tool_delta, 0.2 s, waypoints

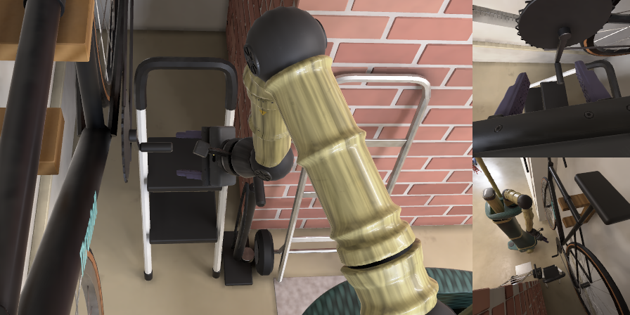R -12 947 629, -69 60 40, -7 -61 79, 64. Camera 2014, 8 83 55, 100 -10 0

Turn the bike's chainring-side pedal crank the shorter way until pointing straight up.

R495500508
